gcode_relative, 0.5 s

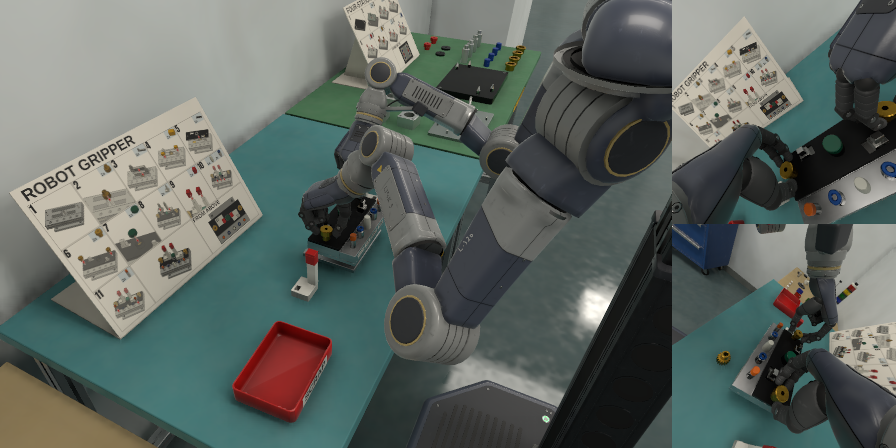R 471 -83 102, 0 0 -100, 4 100 0, 23, tips 14 29 124, 25 66 125, 6 67 125, -10 42 57, -22 41 51. L 471 78 102, 0 0 -100, -100 -3 0, 24, tips 14 -27 124, 24 -66 125, 5 -66 125, -10 -41 56, -22 -41 51. Base. Camera 125 748 701, 35 -71 -62, -90 -44 1

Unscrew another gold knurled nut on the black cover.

T1 G91 G1 X-0.4 Y0.8 Z-0.3 A-0.3 B-0.4 C-54.2 S23.0
T2 G91 G1 X-0.3 Y0.8 Z-1.5 A0.0 B0.0 C-54.9 S24.9
T2 M100 (thumb) 1.4 0.4 0.0
T2 M100 (index) -1.0 0.1 0.0
T2 M100 (middle) 0.9 -0.7 0.2
T2 M100 (ring) 0.2 0.7 3.5
T2 M100 (little) 0.1 1.4 4.4
